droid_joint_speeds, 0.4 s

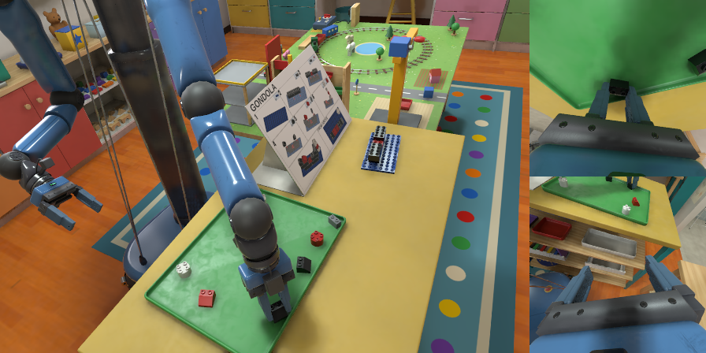R joints -1 -15 108 55 -72 81, 417 -38 84, 33 78 -53, 92 -15 35, 94. L joints 24 40 41 -1 -66 5, 652 472 27, 23 12 -97, -47 88 0, 31. Torso joints 680. Base. Camera 1035 551 709, -76 -12 -64, -6 99 -12

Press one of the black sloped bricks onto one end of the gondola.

[0.00, 0.00, 0.00, 0.00, 0.00, 0.00, 0.00, 0.01, -0.02, 0.09, 0.00, -0.06, -0.01, 0.99, 0.000, 0.000, 0.000, 0.000]
